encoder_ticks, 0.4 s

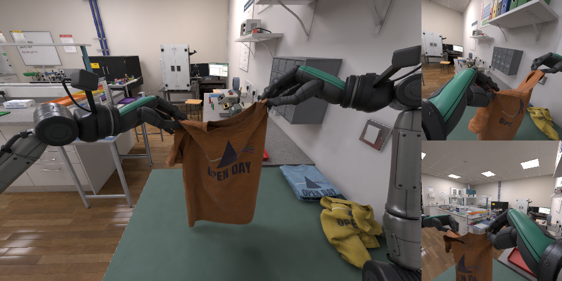R joints 43 18 8 113 73 -81 17, 486 -131 1350, 17 81 -56, 77 25 59, 0, tips 17 44 122, 20 59 126, 4 55 124, -12 51 122, -28 53 110. L joints 43 51 -23 124 70 -48 55, 476 67 1294, 15 -83 -54, -92 9 -39, 0, tips 16 -50 121, 27 -52 125, 4 -53 124, -13 -48 122, -27 -50 109. Torso joints 362. Base. Head 0 26. Camera 105 0 1449, 89 0 -46, 0 -100 0
2542,2253,2135,3339,2880,1131,2238,0,17,44,122,20,59,126,4,55,124,-12,51,122,-28,53,110,2542,2625,1788,3461,2849,1505,2678,0,16,-50,121,27,-52,125,4,-53,124,-13,-48,122,-27,-50,109,362,0,0,2048,2048,2345

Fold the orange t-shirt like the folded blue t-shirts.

2458,2232,2158,3369,2865,1142,2326,0,19,66,111,20,41,118,5,48,121,-12,51,122,-28,53,110,2636,2628,1773,3468,2819,1447,2635,0,19,-68,110,20,-37,119,5,-46,121,-13,-48,122,-27,-51,109,362,0,0,2048,2047,2347
